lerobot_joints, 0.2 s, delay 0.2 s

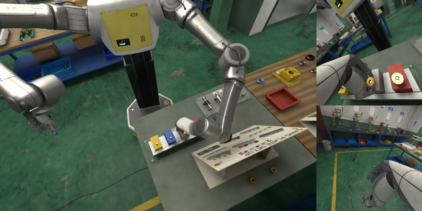R joints 116 71 -125 108 -93 90 -3, 541 -401 337, 35 -13 -93, -49 -87 -7, 51, tips 13 17 134, 26 84 135, 7 84 136, -11 43 71. L joints 62 44 -76 65 -64 85 61, 571 178 108, 1 -1 -100, 81 59 0, 22, tips 15 -30 134, 25 -68 135, 6 -68 135, -11 -44 64. Torso joints 839. Base. Camera 886 42 880, -55 3 -84, 18 98 -9
{"right_j1.pos": 116.4, "right_j2.pos": 71.4, "right_j3.pos": -125.0, "right_j4.pos": 108.4, "right_j5.pos": -93.2, "right_j6.pos": 89.7, "right_j7.pos": -2.9, "right_grip.pos": 49, "right_thumb_x.pos": 13.1, "right_thumb_y.pos": 17.3, "right_thumb_z.pos": 133.7, "right_index_x.pos": 26.0, "right_index_y.pos": 84.1, "right_index_z.pos": 135.5, "right_middle_x.pos": 6.8, "right_middle_y.pos": 84.2, "right_middle_z.pos": 135.5, "right_ring_x.pos": -10.9, "right_ring_y.pos": 43.3, "right_ring_z.pos": 71.3, "left_j1.pos": 61.8, "left_j2.pos": 44.3, "left_j3.pos": -76.3, "left_j4.pos": 64.9, "left_j5.pos": -63.9, "left_j6.pos": 85.1, "left_j7.pos": 60.9, "left_grip.pos": 21, "left_thumb_x.pos": 15.3, "left_thumb_y.pos": -30.1, "left_thumb_z.pos": 133.5, "left_index_x.pos": 25.4, "left_index_y.pos": -67.7, "left_index_z.pos": 135.0, "left_middle_x.pos": 6.4, "left_middle_y.pos": -68.0, "left_middle_z.pos": 135.0, "left_ring_x.pos": -11.1, "left_ring_y.pos": -44.3, "left_ring_z.pos": 64.0, "t1.pos": 839.3, "forward.pos": 0.0, "left.pos": 0.0, "turn_left.pos": 0.0}

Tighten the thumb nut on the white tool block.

{"right_j1.pos": 116.5, "right_j2.pos": 71.5, "right_j3.pos": -125.0, "right_j4.pos": 108.5, "right_j5.pos": -93.2, "right_j6.pos": 89.8, "right_j7.pos": -2.9, "right_grip.pos": 49, "right_thumb_x.pos": 12.9, "right_thumb_y.pos": 17.6, "right_thumb_z.pos": 133.7, "right_index_x.pos": 26.0, "right_index_y.pos": 84.8, "right_index_z.pos": 135.5, "right_middle_x.pos": 7.1, "right_middle_y.pos": 84.5, "right_middle_z.pos": 135.6, "right_ring_x.pos": -10.9, "right_ring_y.pos": 43.7, "right_ring_z.pos": 70.5, "left_j1.pos": 70.3, "left_j2.pos": 35.6, "left_j3.pos": -85.3, "left_j4.pos": 59.9, "left_j5.pos": -76.0, "left_j6.pos": 101.6, "left_j7.pos": 25.4, "left_grip.pos": 7, "left_thumb_x.pos": 16.0, "left_thumb_y.pos": -44.5, "left_thumb_z.pos": 129.7, "left_index_x.pos": 24.2, "left_index_y.pos": -60.1, "left_index_z.pos": 132.6, "left_middle_x.pos": 6.0, "left_middle_y.pos": -59.6, "left_middle_z.pos": 132.1, "left_ring_x.pos": -11.1, "left_ring_y.pos": -45.3, "left_ring_z.pos": 61.0, "t1.pos": 839.3, "forward.pos": 0.0, "left.pos": 0.0, "turn_left.pos": 0.0}
